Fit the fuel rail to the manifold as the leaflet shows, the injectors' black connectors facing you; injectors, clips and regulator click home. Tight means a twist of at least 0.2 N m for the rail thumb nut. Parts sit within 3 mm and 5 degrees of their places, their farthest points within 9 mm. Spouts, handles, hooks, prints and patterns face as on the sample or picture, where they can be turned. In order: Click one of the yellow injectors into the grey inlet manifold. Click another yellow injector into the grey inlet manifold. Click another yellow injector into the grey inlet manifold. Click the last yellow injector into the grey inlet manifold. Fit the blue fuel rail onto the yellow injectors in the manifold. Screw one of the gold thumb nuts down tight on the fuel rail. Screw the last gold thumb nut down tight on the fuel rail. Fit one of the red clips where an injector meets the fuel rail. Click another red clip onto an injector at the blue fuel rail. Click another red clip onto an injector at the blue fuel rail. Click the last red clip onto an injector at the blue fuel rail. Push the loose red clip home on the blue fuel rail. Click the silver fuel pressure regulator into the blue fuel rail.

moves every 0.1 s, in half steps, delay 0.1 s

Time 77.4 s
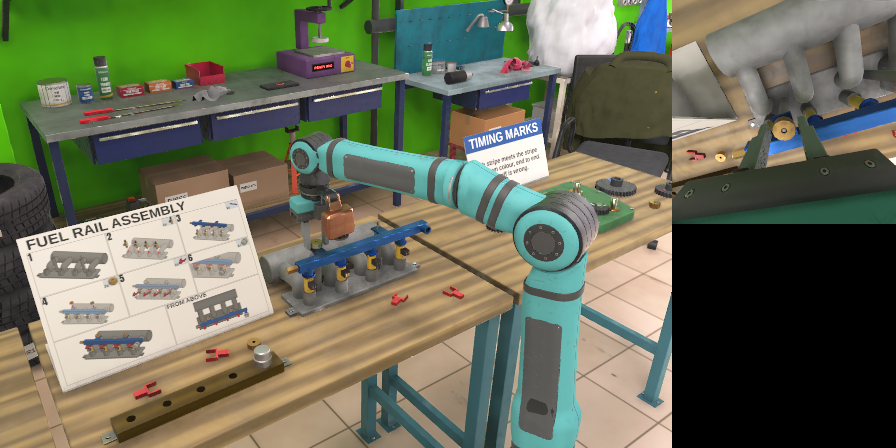C526 R486671567500600500585500552038

R502498498500502500500
R502498500500544500500
R502498500500588500500
R502498500500620500500
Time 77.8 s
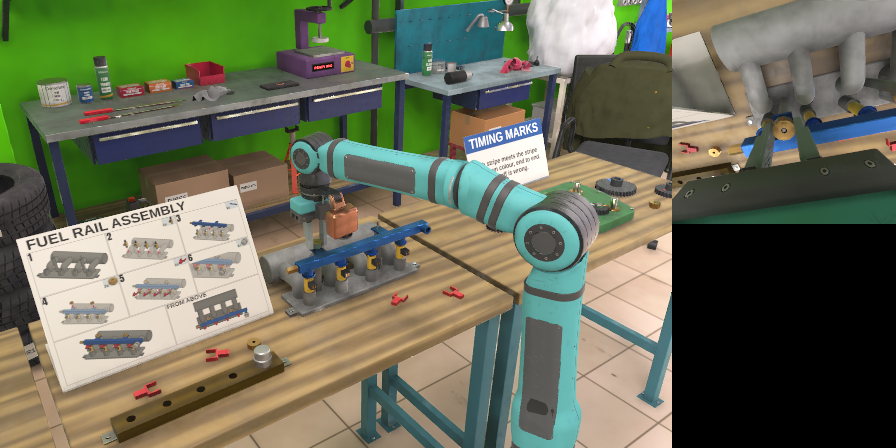C526 R486672567500600500586500552028

R502498498500628500500
R502496498500630500500
R502496498500630500500
R502496498500630500500
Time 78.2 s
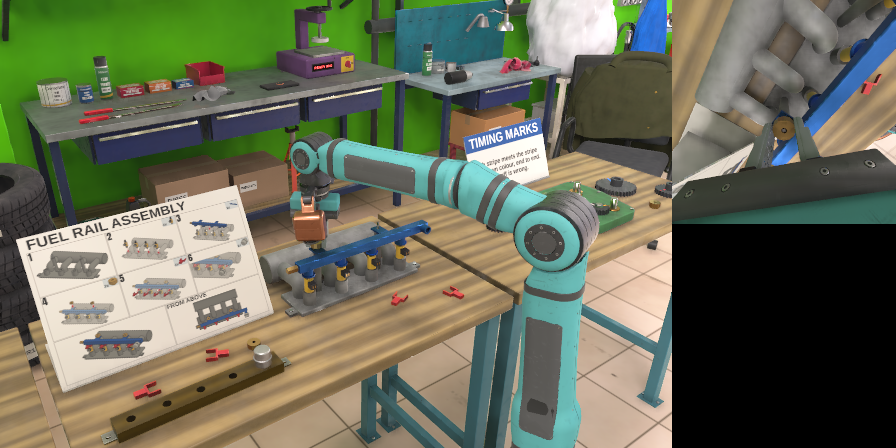C526 R486672567500600500597500477028

R502496498500630500500
R502496498500630500500
R502496498500630500500
R502496498500630500500
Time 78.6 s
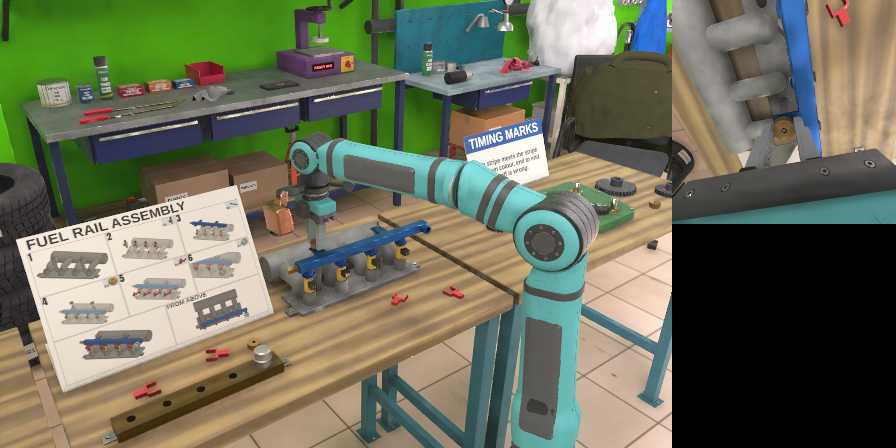C526 R486672567500600500549500413028

R502496498500630502500
R502496498500630502500
R502496498500630502500
R502496498500630500500
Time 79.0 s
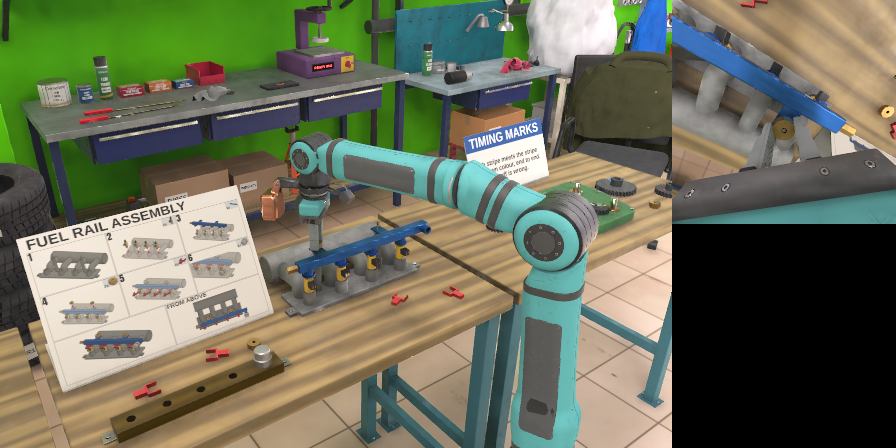C526 R486672567500600500469500405028

R502496498500630500500
R502496498500630502500
R502496498500630502500
R502496498500630500500
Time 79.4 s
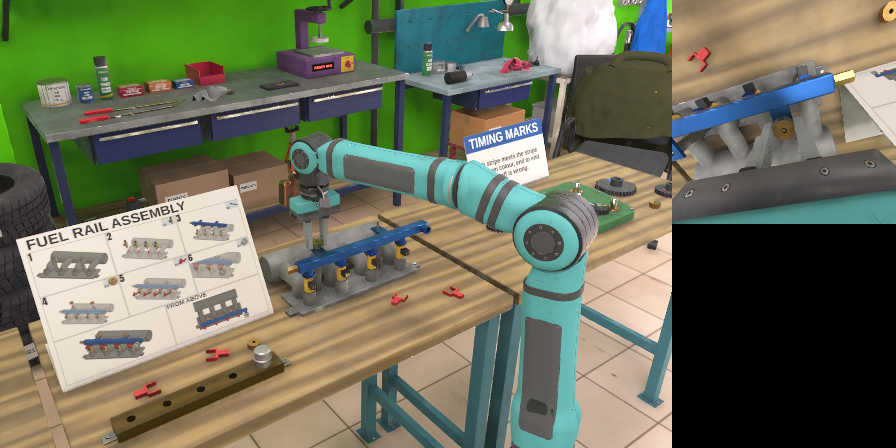C526 R486672567500600500409500459028

R502496498500630500500
R502496498500630500500
R502496498500630500500
R502496498500630500500
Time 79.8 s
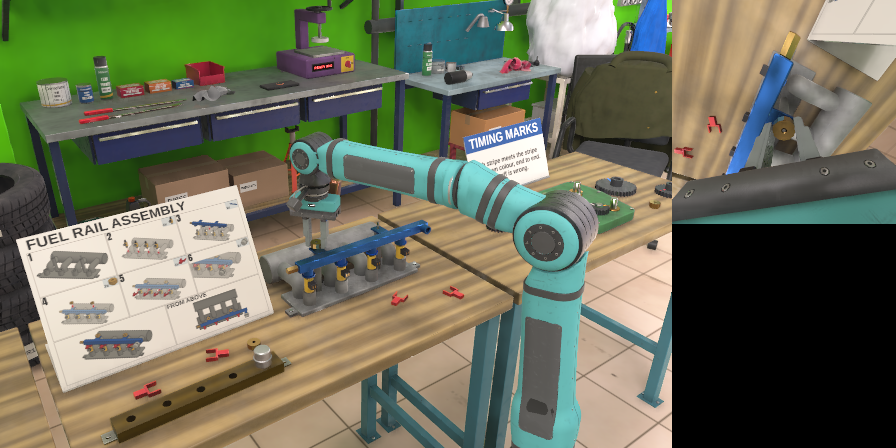C526 R486672567500600500408500539028

R502496498500630500500
R502496498500630500500
R502496498500630500500
R502496498500630500500
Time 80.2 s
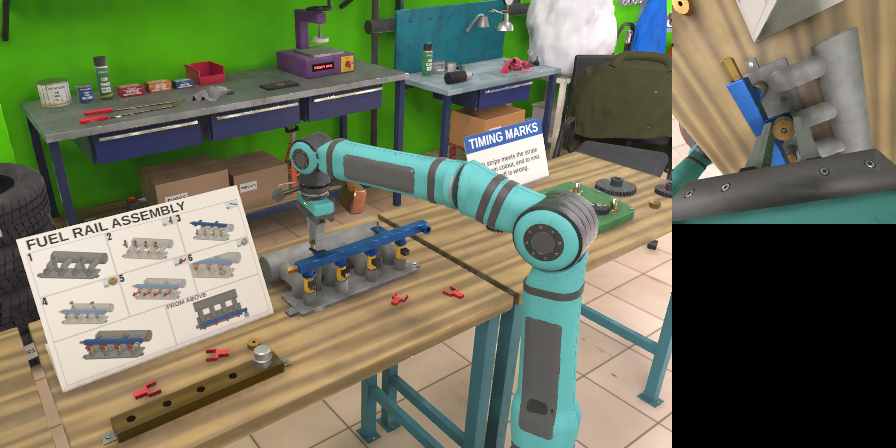C526 R486672567500600500466500594028

R502496498500624500500
R502496498500586500500
hold
hold
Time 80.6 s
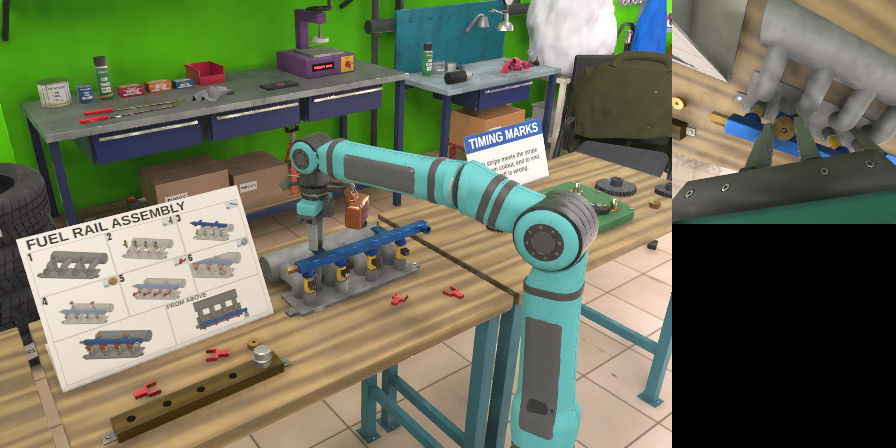C526 R486672567500600500539500592028

hold
hold
R502496498500498500510
R502496498500490500500
R502496498500454500500
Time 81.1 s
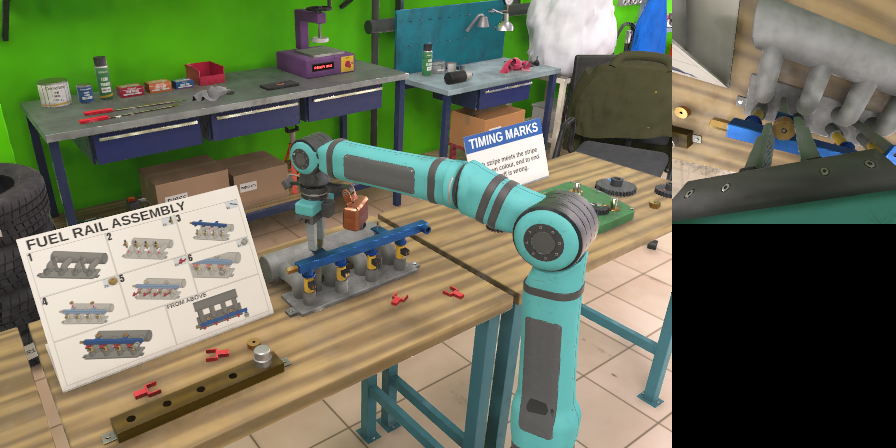C526 R486672567500600500543500590030

R502498500500414500500
R502498500500386500500
R502498500500378500500
R502498498502378502500
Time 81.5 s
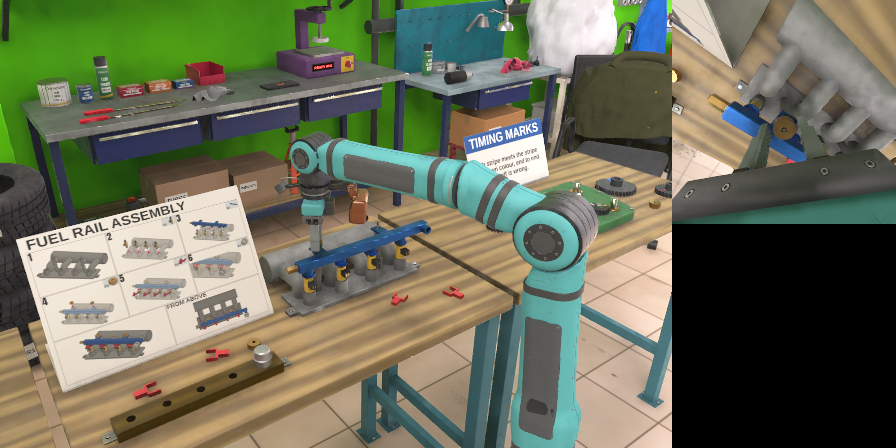C526 R486672567500600500500500600038

R502498498502378502500
R502496498500378500500
R502496500500378500500
R500498500500378500500
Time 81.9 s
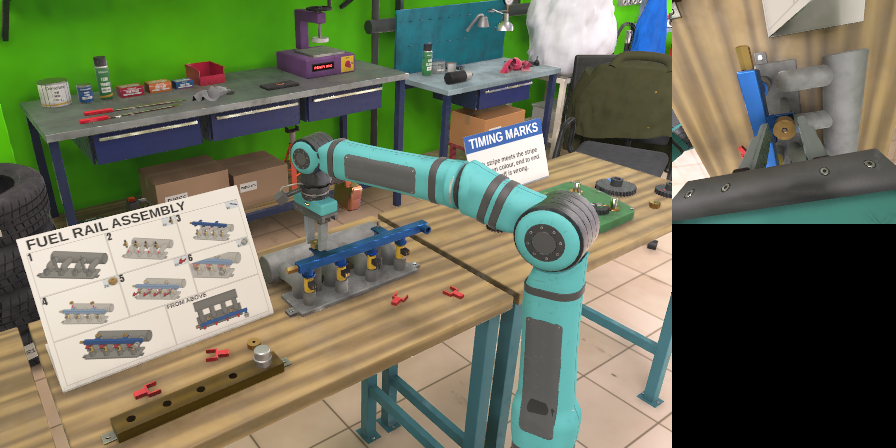C526 R486671567500600500430500571038

R502498500502378500500
R502498498502378500500
R502498498500378500500
R502498498500376500500
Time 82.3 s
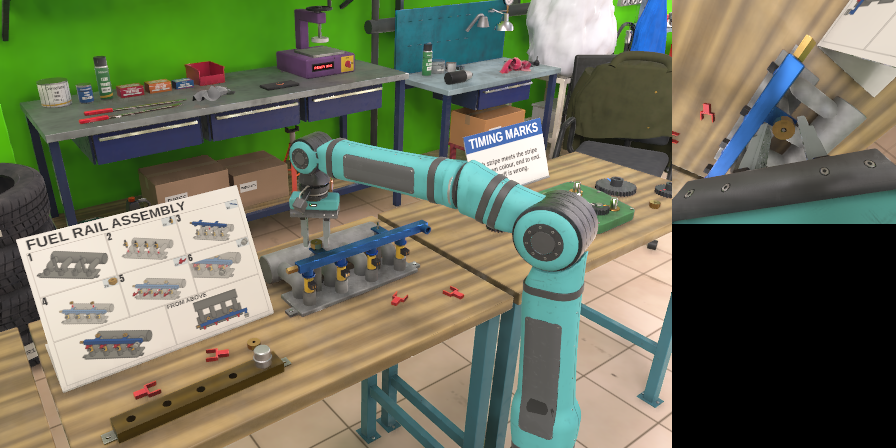C526 R486671567500600500400500502038

R502498500500376502500
R502498500500378502500
R504498500500386500500
R502498498500420500500
